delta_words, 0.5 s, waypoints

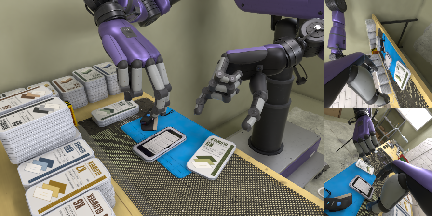R -81 366 660, -6 99 -9, 68 -2 -74, 120, tips 26 8 218, 41 155 219, 11 155 219, -17 70 116, -37 68 104. L 151 390 599, -50 51 -70, 82 1 -58, 81, tips 26 -9 218, 27 -155 219, 11 -76 130, -17 -70 115, -37 -69 104. Camera 1288, -3 51 86, 100 6 0

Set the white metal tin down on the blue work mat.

R left 1 up 9 away 5 tipaway 1 tipright 1 open 1t500499500i500500500m500500500r500500500l500500500 L up 1 tipaway 0 close 1t500500500i500499500m500500499r500500500l500500499
